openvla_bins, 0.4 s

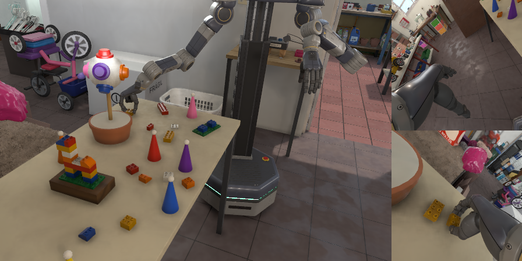R -316 -95 1466, -6 87 49, -97 -17 19, 26, tips 15 23 124, 24 64 126, 6 65 125, -10 40 62, -21 40 56. L 456 -191 1304, -5 87 49, 5 -49 87, 96, tips 15 12 123, 21 -106 124, 4 -106 125, -13 -107 122, -28 -104 102. Base. Camera 1422, 5 -87 -49

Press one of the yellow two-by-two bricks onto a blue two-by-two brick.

147 108 109 129 116 121 30 128 128 128 128 128 128 128 128 128 128 129 126 127 128 126 128 128 128 128 128 128 255 128 128 128 128 128 128 128 128 128 128 128 128 128 128 128 128 128 128
